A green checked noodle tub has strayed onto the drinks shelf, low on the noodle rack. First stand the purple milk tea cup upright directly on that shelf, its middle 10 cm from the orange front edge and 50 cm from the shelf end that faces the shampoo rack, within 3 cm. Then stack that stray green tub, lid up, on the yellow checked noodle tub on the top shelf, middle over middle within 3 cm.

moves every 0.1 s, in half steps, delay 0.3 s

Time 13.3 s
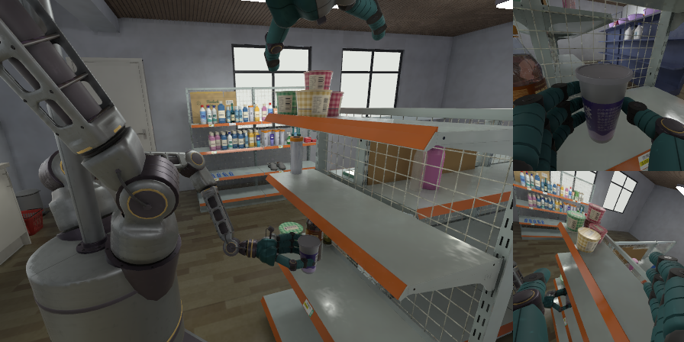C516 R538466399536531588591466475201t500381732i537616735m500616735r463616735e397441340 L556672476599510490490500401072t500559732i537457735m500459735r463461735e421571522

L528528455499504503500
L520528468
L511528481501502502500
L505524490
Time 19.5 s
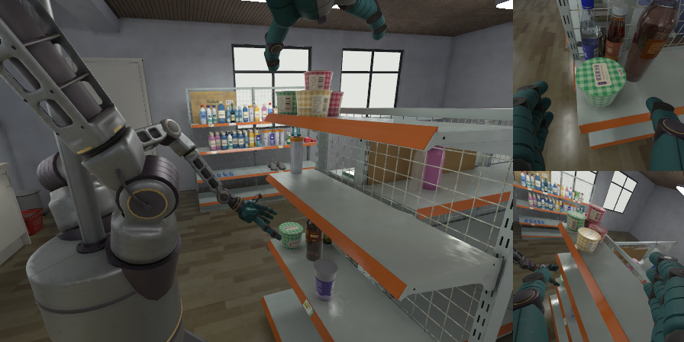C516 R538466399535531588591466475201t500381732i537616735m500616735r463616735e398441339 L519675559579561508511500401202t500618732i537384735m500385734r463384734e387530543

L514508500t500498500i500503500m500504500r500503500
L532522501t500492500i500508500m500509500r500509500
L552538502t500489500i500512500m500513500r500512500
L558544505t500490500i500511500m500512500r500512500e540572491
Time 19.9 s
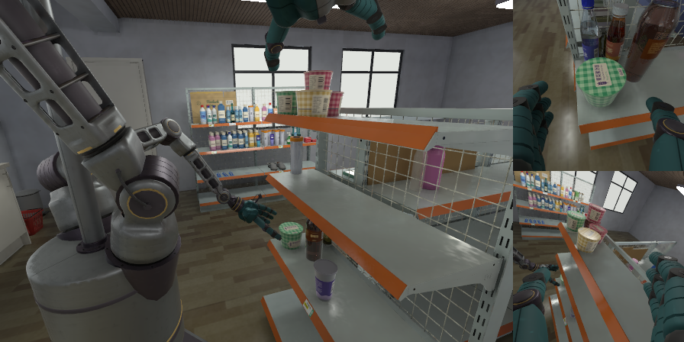C516 R538466398535530588591466475201t500381732i537616735m500616735r463616735e398441340 L521676559579560508510500401200t500616732i537387735m500388734r463386735e388530542

L564546504t500492500i500511500m500512500r500512500e542576487
Re503498501 L560546504t500494499i500511500m500512500r500511500e541572483
L553538504t500494499i500511500m500512500r500511500e540562481
L543532503t500493499i500511500m500512500r500512500e534556483
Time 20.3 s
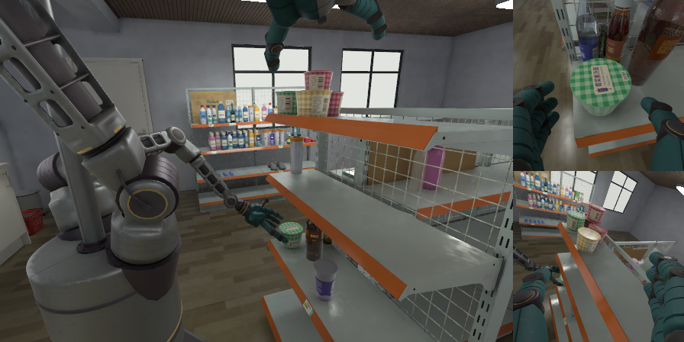C516 R538466399535531588591466475201t500381732i537616735m500616735r463616735e397441340 L531684560579561508510500400174t500605733i537400735m500402734r463401735e394544541

L533524503t500492500i500511500m500512500r500512500e528544484
L524516501t500491500i500511500m500512500r500512500e525532486
L513506501t500490500i500511500m500512500r500512500e515514490
Lt500489500i500511500m500512500r500512500
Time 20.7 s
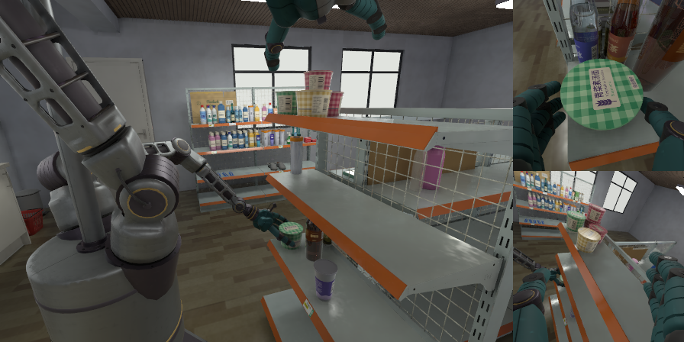C516 R538466399535530588591466475201t500381732i537616735m500616735r463616735e397441340 L541692560579561508510500400147t500596732i537416735m500420734r463418735e399556539

Lt500489500i500511500m500512500r500512500
Lt500489500i500511500m500512500r500512500
Lt500489500i500512500m500499500r500512500
Lt500501500i500512500r500512500
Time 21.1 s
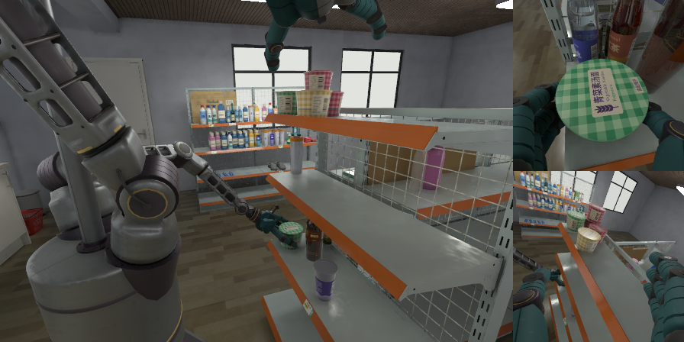C516 R538466399535531588591466475201t500381732i537616735m500616735r463616735e397441340 L543693561579560508510500401124t500585732i537429735m500433734r463431735e400558538

Li500504500r500501500
Lt500493500i500500499m500503500
Lt500486500i500500499m500506500r500500499
Lt500484500i500503499m500507500r500503499
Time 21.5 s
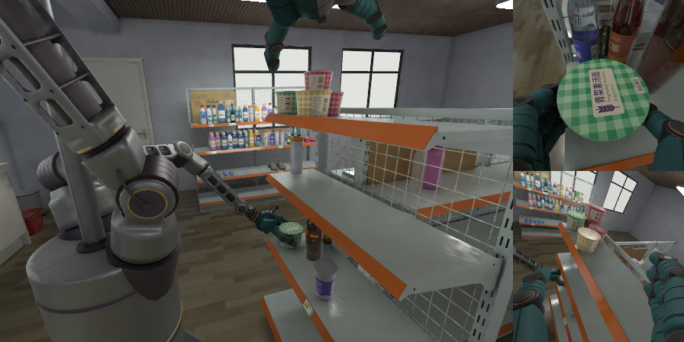C516 R538466399535531588591466475201t500381732i537616735m500616735r463616735e397441340 L543693561579560508511500401124t500584732i537438735m500432734r463441735e401558538

Li500506500r500506500
L496490500t500489501r500507500
L492480498m500507500
L489470498t500489500
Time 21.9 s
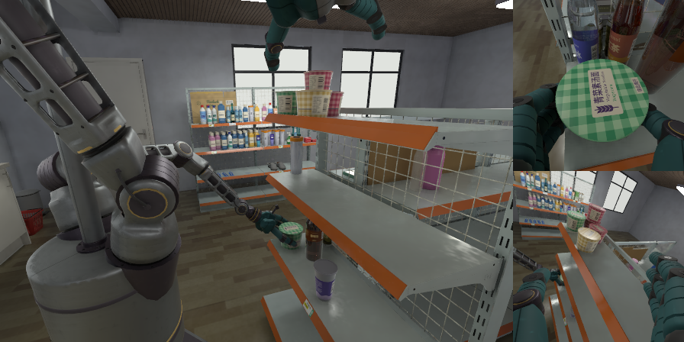C516 R538466399535531588591466475201t500381732i537616735m500616735r463616735e397441340 L543693561579560509511500401117t500579732i537436734m500433735r463438734e401558538

L488464496
L487470499
hold
L498492497
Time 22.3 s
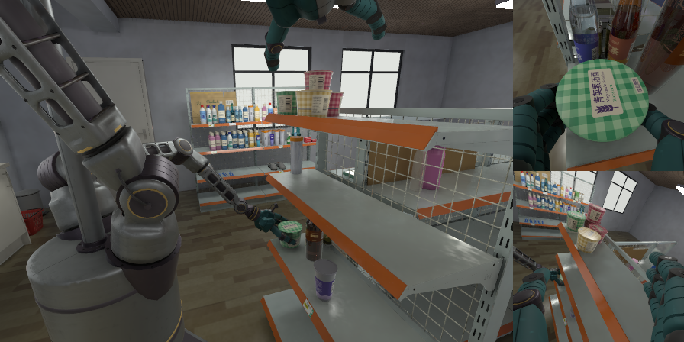C516 R538466399535530588591466475201t500381732i537616735m500616735r463616735e397441340 L541689561579560509511500401117t500579732i537436735m500433735r463439735e401552538

hold
hold
hold
hold
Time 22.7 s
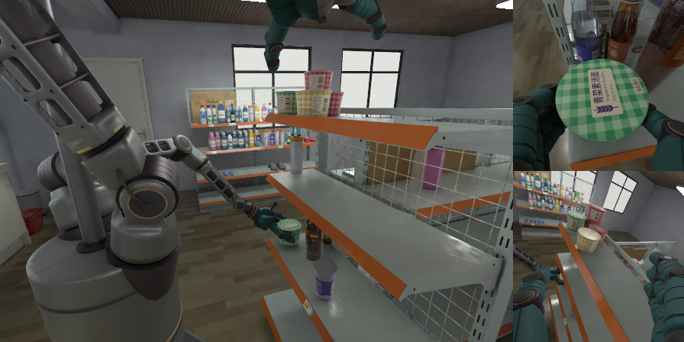C516 R538466399535531588591466475201t500381732i537616735m500616735r463616735e397441340 L540687561579561509511500401117t500579732i537436735m500433735r463439735e401550538

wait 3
L488484493
L479472485
L466458481
L460452476500502500500e483444506
L450442470e474432507
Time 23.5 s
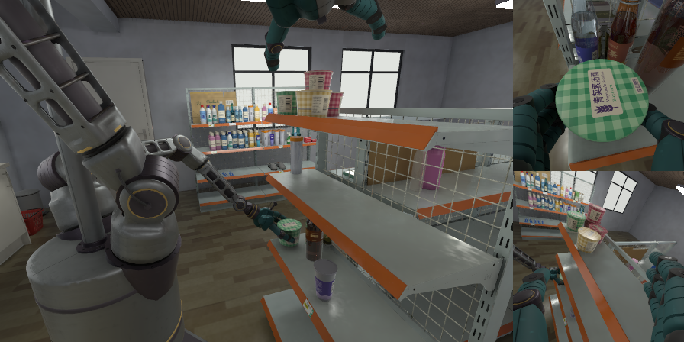C516 R538466399535531588591466475201t500381732i537616735m500616735r463616735e397441340 L539686560579560509511500401117t500579732i537436735m500433735r463439735e401546538

L443432463498504501500
L435420459
L431412456498504501500
L430410455498506501500e448406498
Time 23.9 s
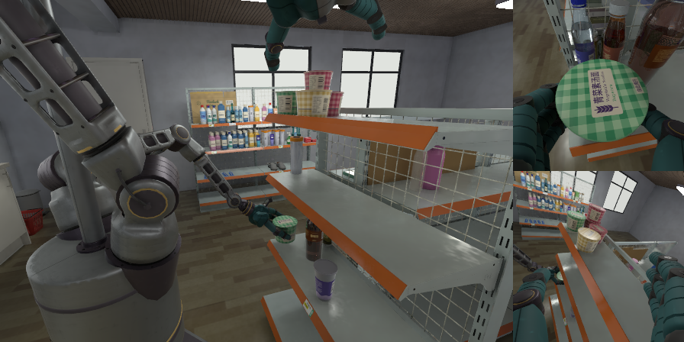C516 R538466399535530588591466475201t500381732i537616735m500616735r463616735e397441340 L531676555580560509511501401117t500579732i537436735m500433735r463439735e398530538

L430410455e438412497
L431408456e434414493
L433406455497506499500
L438402456
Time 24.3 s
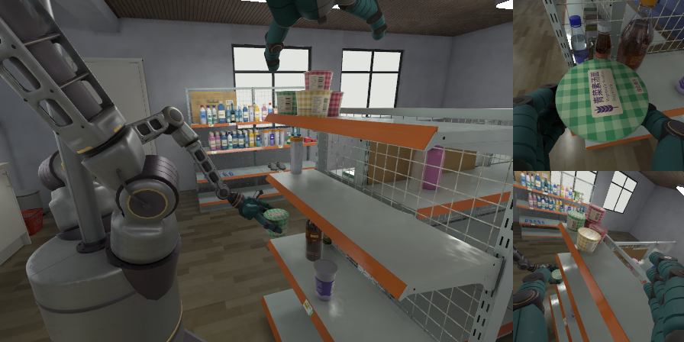C516 R538466399535530589591466475201t500381732i537616735m500616735r463616735e398441339 L515657546579560509510501400117t500579732i537436735m500433735r463439735e390508536

L440402458e429414479
L444398458498506501500e426416474
L447396458e423416469
L453392461
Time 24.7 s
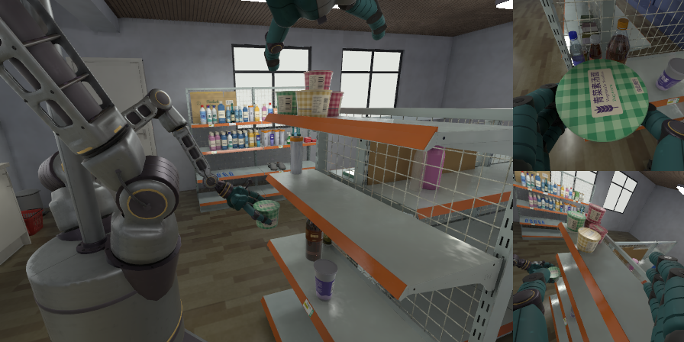C516 R538466399535531588591466475201t500381732i537616735m500616735r463616735e398441340 L502639538579560508509501400117t500579732i537436735m500433735r463439735e379489531

L459390462497504499500
L464386463e415428453
L468386466
L474382467
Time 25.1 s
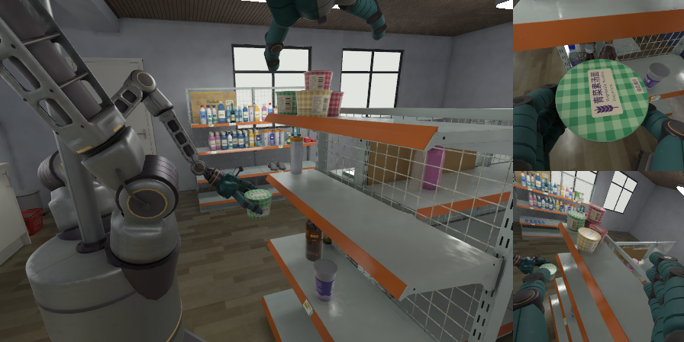C516 R538466399535530589591466475201t500381732i537616735m500616735r463616735e398441340 L494621531579561507508501400117t500579732i537436735m500433735r463439735e366470521

L479382468499506498500
L486380471e406460454
L488384474e406472461
L493400478
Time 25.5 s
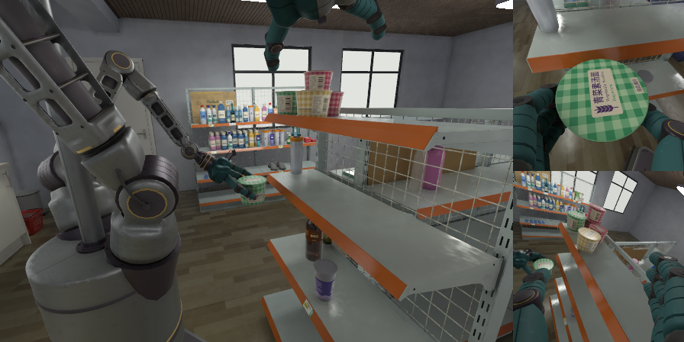C516 R538466399535531588591466475201t500381732i537616735m500616735r463616735e398441340 L488598524579561506507501400117t500579732i537436735m500433735r463439735e351455508

L495420482
L499432484
L500434486
L501432487
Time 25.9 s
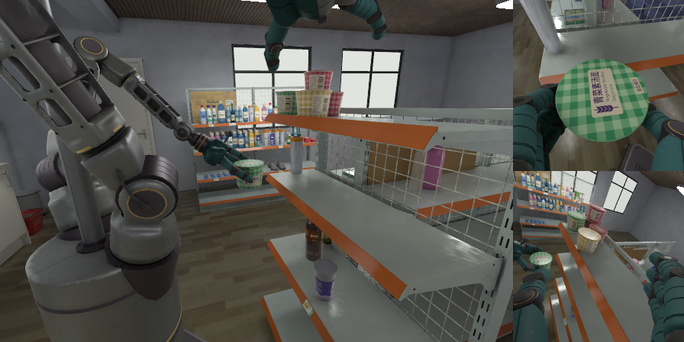C516 R538466398535530589591466475201t500381732i537616735m500616735r463616735e398441340 L486575519579561505506501400117t500579732i537436735m500433735r463439735e336448498

L501432487
L501432487
L503418486
L507398481
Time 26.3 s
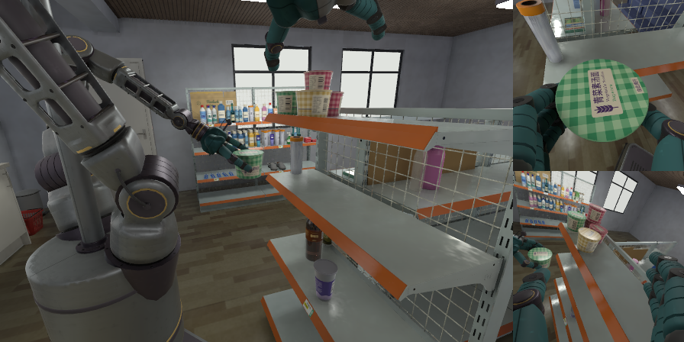C516 R538466399535530589591467476201t500381732i537616735m500616735r463616735e398441339 L486563516579562505506501400117t500579732i537436735m500433735r463439735e324451499

L510380479
L513376475499502498500
L516378477
L519378478e495504503
